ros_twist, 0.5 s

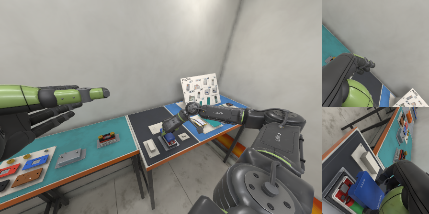R 406 -391 71, 40 -12 -91, 25 97 -1, 28, tips 15 17 124, 15 75 125, 6 45 63, -10 41 57, -22 41 52. L 306 -75 460, 22 -97 -14, -95 -24 22, 96, tips 15 12 123, 21 -106 124, 4 -106 125, -13 -107 122, -28 -104 102. Camera 88 -62 536, 64 -56 -52, -66 -75 0

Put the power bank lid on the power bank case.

right_twist: {linear: {x: -0.005, y: -0.016, z: -0.011}, angular: {x: 0.00, y: 0.00, z: 0.00}}
right_gripper: {position: 0.013}
right_thumb: {thumb_x: 0.000, thumb_y: 0.000, thumb_z: 0.000}
right_index: {index_x: 0.000, index_y: 0.000, index_z: 0.000}
right_middle: {middle_x: 0.000, middle_y: 0.000, middle_z: 0.000}
right_ring: {ring_x: -0.002, ring_y: 0.001, ring_z: -0.002}
right_little: {little_x: 0.000, little_y: 0.000, little_z: 0.000}
left_twist: {linear: {x: 0.000, y: 0.001, z: 0.000}, angular: {x: 0.00, y: 0.00, z: 0.00}}
left_gripper: {position: 0.096}
left_thumb: {thumb_x: 0.000, thumb_y: 0.000, thumb_z: 0.000}
left_index: {index_x: 0.000, index_y: 0.000, index_z: 0.000}
left_middle: {middle_x: 0.000, middle_y: 0.000, middle_z: 0.000}
left_ring: {ring_x: 0.000, ring_y: 0.000, ring_z: 0.000}
left_little: {little_x: 0.000, little_y: 0.000, little_z: 0.000}
